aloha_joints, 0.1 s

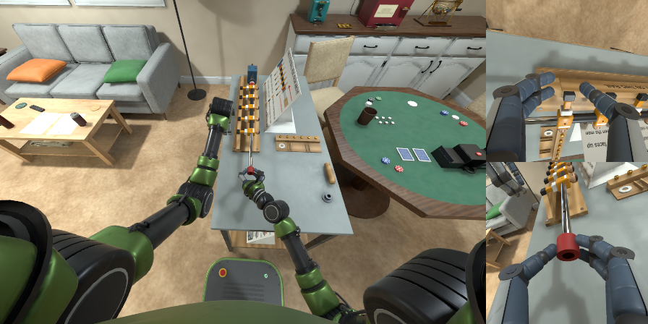R joints -27 -17 118 46 -27 72, 521 -3 869, 90 12 -42, 1 -97 -26, 23, tips 0 -20 145, 12 19 146, -12 20 147. L joints -10 34 82 -12 -67 -164, 750 122 914, 19 -1 -98, 98 9 19, 34, tips 0 26 146, 12 -25 146, -12 -25 147. Torso joints 548. Base. Camera 106 5 1543, 57 4 -82, 6 -100 0
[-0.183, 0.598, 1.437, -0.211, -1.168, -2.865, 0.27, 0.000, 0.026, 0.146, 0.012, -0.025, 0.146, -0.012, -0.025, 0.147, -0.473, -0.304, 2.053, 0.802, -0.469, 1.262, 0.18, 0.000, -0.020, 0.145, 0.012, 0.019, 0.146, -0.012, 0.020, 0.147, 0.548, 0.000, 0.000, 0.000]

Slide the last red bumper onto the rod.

[-0.183, 0.598, 1.437, -0.210, -1.168, -2.865, 0.27, 0.000, 0.026, 0.145, 0.012, -0.024, 0.146, -0.012, -0.024, 0.146, -0.446, -0.259, 2.017, 0.828, -0.495, 1.237, 0.06, 0.000, -0.005, 0.139, 0.012, 0.007, 0.143, -0.012, 0.006, 0.142, 0.548, 0.000, 0.000, 0.000]
